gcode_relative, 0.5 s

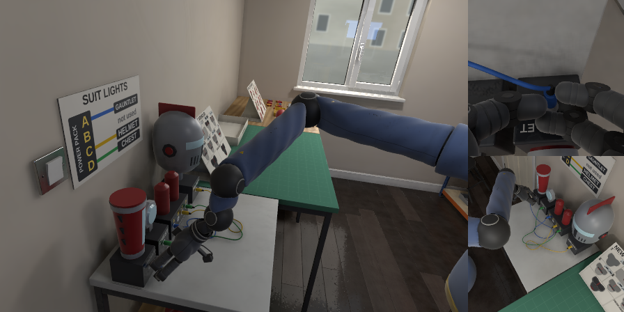R 912 -48 52, 63 9 -77, -3 100 9, 0, tips 0 -10 160, 15 18 161, -15 1 158. Base. Camera 565 514 707, 23 -88 -41, -95 -29 8

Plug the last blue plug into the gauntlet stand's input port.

G91 G1 X10.6 Y1.6 Z1.1 A0.6 B-4.0 C0.0 S0.0
M100 (thumb) 0.0 3.3 -1.6
M100 (index) 0.0 -2.1 -1.3
M100 (middle) 0.0 -2.3 -1.3
